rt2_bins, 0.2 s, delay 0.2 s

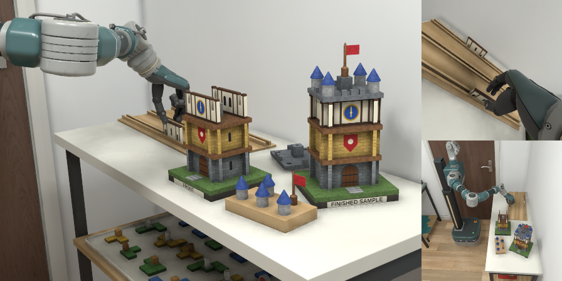R 621 -181 66, 0 0 -100, 100 -5 0, 18, tips 15 30 124, 24 63 125, 7 62 126, -10 40 66, -22 39 60. Base. Camera -111 -1461 438, 53 80 -28, 83 -56 -4

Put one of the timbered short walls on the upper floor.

0 128 128 126 128 128 128 245 128 131 128 128 126 128 127 125 128 128 128 128 128 128 128 128 128 128
